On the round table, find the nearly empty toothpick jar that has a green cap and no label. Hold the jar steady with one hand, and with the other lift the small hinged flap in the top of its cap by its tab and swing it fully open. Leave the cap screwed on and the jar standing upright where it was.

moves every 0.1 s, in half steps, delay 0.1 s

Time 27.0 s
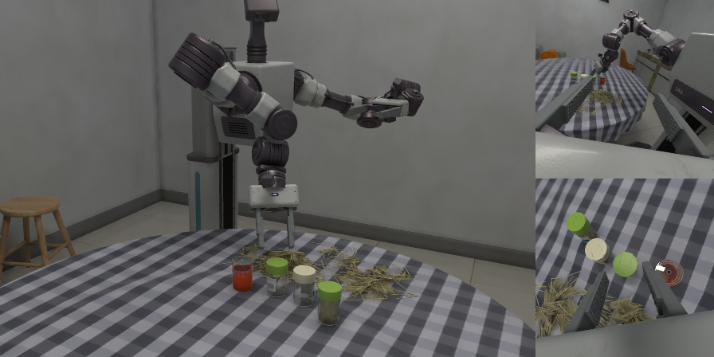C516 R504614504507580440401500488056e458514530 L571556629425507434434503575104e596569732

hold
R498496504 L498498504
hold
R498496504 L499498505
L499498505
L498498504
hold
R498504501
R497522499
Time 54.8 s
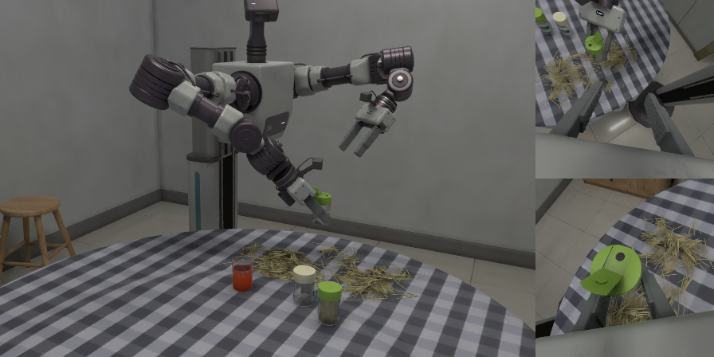C516 R536612548566573516524500403042e435524534 L553576584440575473460501592070e591523666

R478496455499544498500
R477496453499544498500
R476498454500542500500
R476500454498542501500
R474498455498544501500
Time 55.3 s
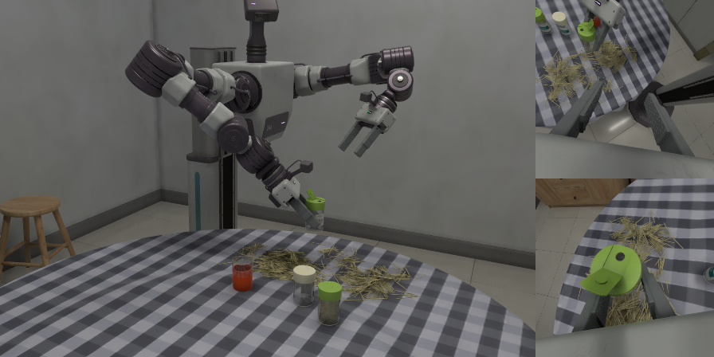C516 R531612537568573493489500401042e434518536 L553577584440575474460500592070e591523666

R474498455498544501500
R473496453500544500500
R471498454500544500500
R471498454499544498500
R469498455498544501500
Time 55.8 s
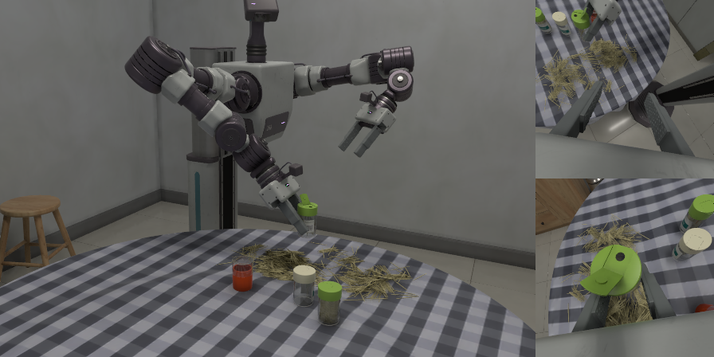C516 R525611525561573469455500411042e434516537 L553577584440575474460500592070e591523666

R469498455500544500500
R469498455500544500500
R470498457500544500500
R469498458498544501500
R468496456498544501500e541506483
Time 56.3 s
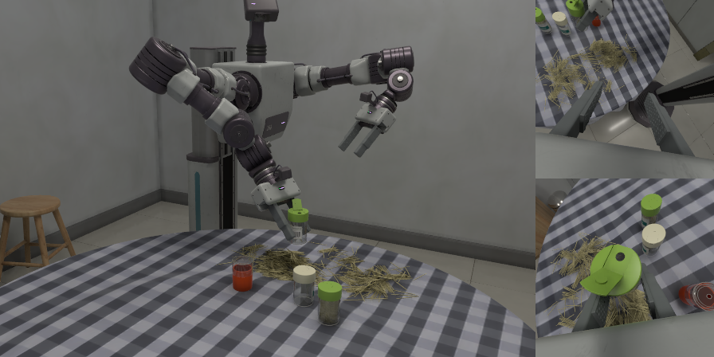C516 R518612515547573450427501432042e437517535 L553577584440575474460500592070e591523666

R466498457498544501500e550500482
R466498457500544500500e567484484
R465498460500544500500e582474487
R467500459500546500500e596464490
R469510463500544500500e600470493
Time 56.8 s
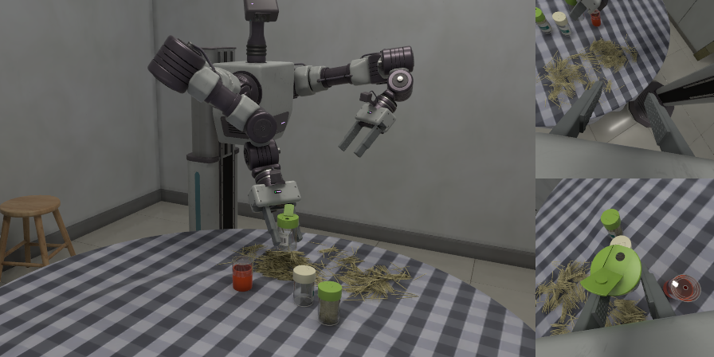C516 R510612504526573437408500462042e449515532 L553577584440576474460500592070e591523666

R473538469500538500500
R477566476500528500500
R484572488500516500500
R491558496500508500500
R497530502
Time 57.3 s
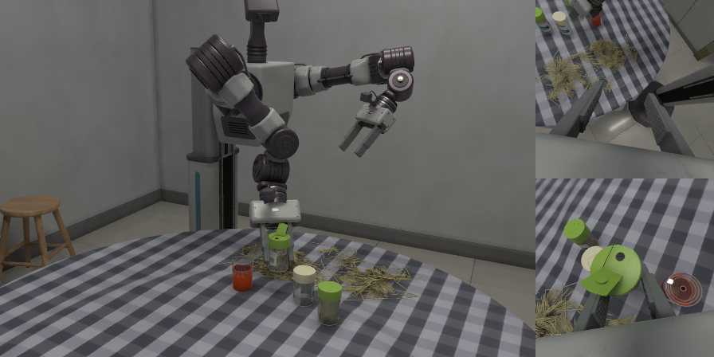C516 R505622497508573432401500488042e469516529 L553577584440575474460500592070e591523666

R498510504
hold
hold
hold
R499498503
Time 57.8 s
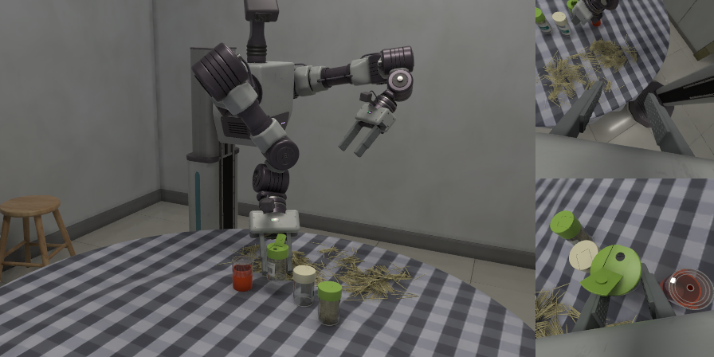C516 R505626497507573432401500489042e471519528 L553577584440575474460500592070e591523666

hold
hold
L498498501
hold
hold
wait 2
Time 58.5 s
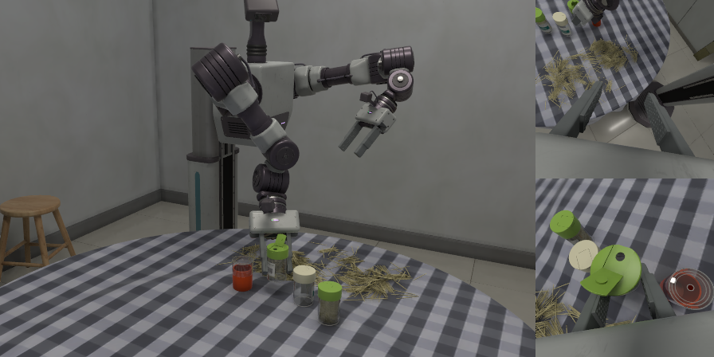C516 R505626497507573432401500489042e471519528 L553577584440575474460500592070e591523666

R499512503
R498528504
R498538504
R499532503
R499526503
R499518503
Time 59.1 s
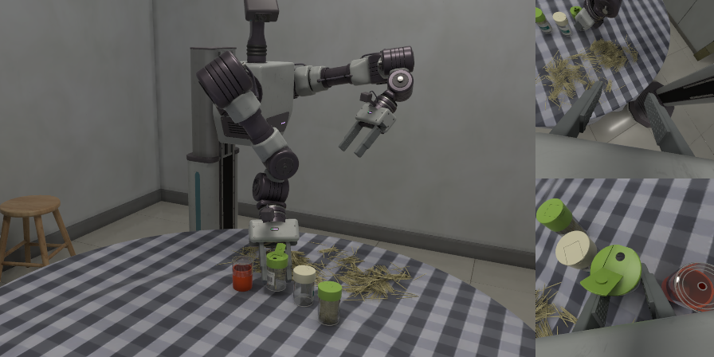C516 R505632497507573432401500489042e474523527 L553577584440575474460500592070e591523666

hold
hold
hold
hold
R499498503500500500512
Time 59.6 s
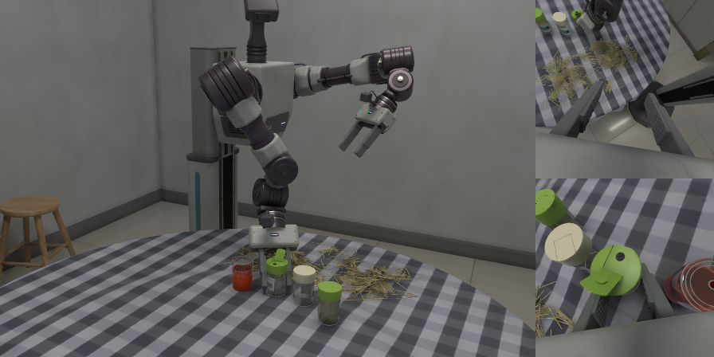C516 R505635497507573432401500489042e475525527 L553577584440575474460500592070e591523666

hold
hold
hold
R497488511
R495474524
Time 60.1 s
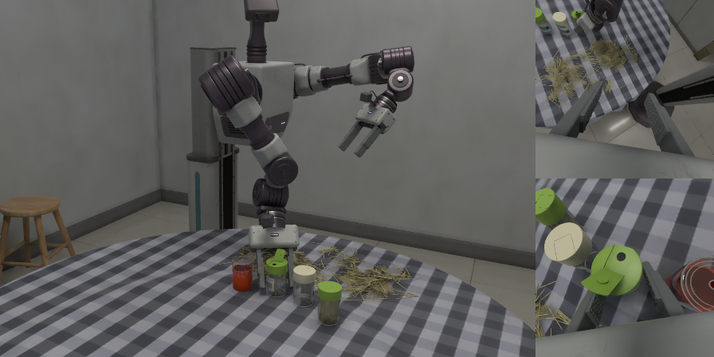C516 R505635497507573432401500489054e475525527 L553577584440575474460500592070e591523666

R495450535
R496426537
R498404532
R496390525
R494384522
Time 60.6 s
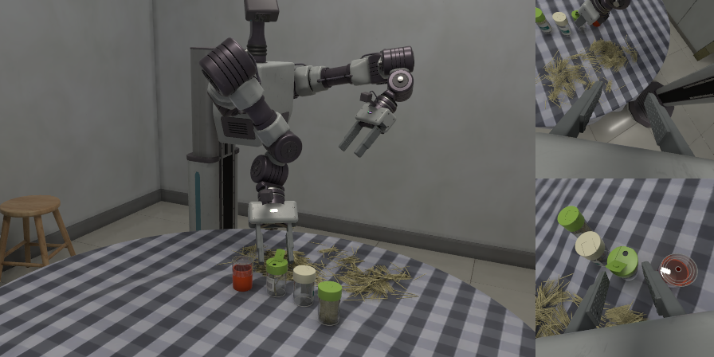C516 R504620504508573433401500488054e475516529 L553577584440575474460500592070e591523666

R494386522 L498500504
R495402519
R496424514
R498454508
R498478504
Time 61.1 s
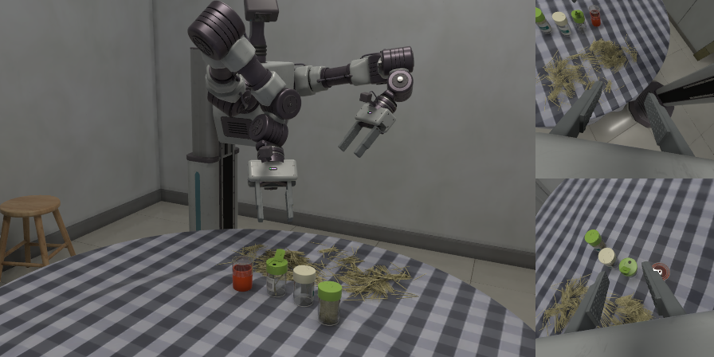C516 R503598508508573432401500489054e468498536 L553577584440575474460500592070e591524666

hold
hold
hold
hold
hold
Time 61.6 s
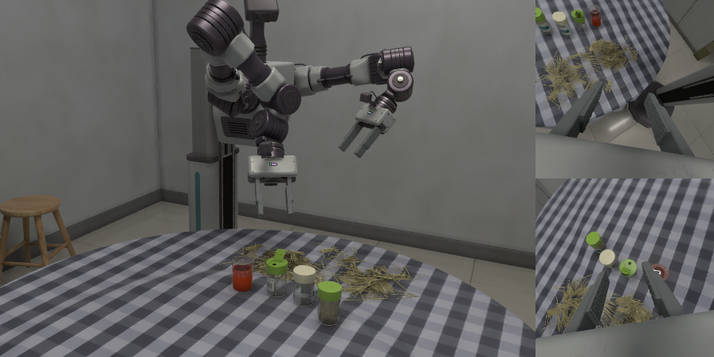C516 R503597508507573432401500489054e468495538 L553577584440575474460500592070e591524666

hold
hold
hold
hold
hold
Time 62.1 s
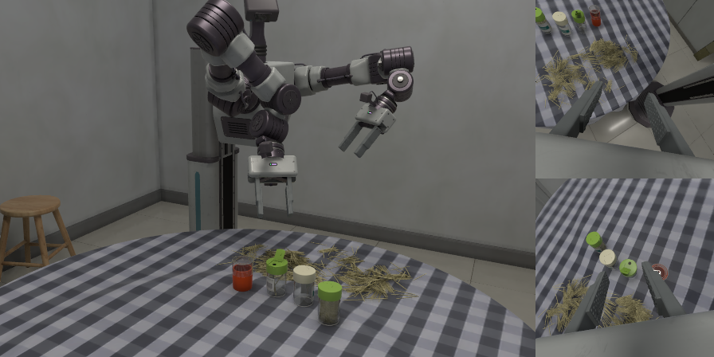C516 R503597508507573432401500489054e468495538 L553577584440575474460500592070e591524666

done
